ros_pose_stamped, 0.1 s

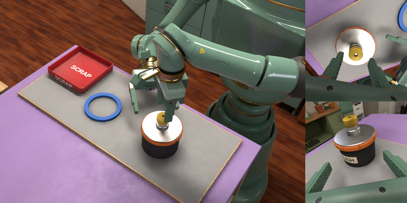R 498 -98 75, 57 76 -32, 80 -60 0, 110. L 553 -31 164, 0 -1 -100, -54 -84 1, 53. Base. Camera 1065 325 847, -54 -42 -73, -66 75 6
right_pose: {position: {x: 0.4976, y: -0.0983, z: 0.0752}, orientation: {x: -0.727, y: -0.363, z: -0.523, w: 0.258}}
right_gripper: {position: 0.1100}
left_pose: {position: {x: 0.5528, y: -0.0305, z: 0.1641}, orientation: {x: 0.960, y: -0.281, z: 0.001, w: 0.005}}
left_gripper: {position: 0.0526}
base: {forward: 0.0000, left: 0.0000, turn_left: 0.000}

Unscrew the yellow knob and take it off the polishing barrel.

right_pose: {position: {x: 0.5085, y: -0.0886, z: 0.0768}, orientation: {x: -0.727, y: -0.363, z: -0.523, w: 0.258}}
left_pose: {position: {x: 0.5540, y: -0.0299, z: 0.1636}, orientation: {x: 0.943, y: -0.333, z: 0.000, w: 0.005}}
left_gripper: {position: 0.0482}
base: {forward: 0.0001, left: -0.0001, turn_left: 0.000}
